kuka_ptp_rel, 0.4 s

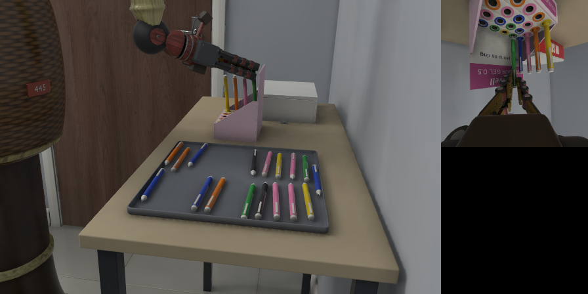R joints -26 23 74 78 153 66 2, 539 377 168, 58 74 -33, -79 61 -1, 9. Torso joints 420. Base. Camera 893 -656 347, -36 87 -34, 92 39 2

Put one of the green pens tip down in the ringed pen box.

PTP_REL {A1 -0.66, A2 3.96, A3 -0.34, A4 -3.03, A5 0.82, A6 -1.31, A7 -0.92}
GRIP(0.4)
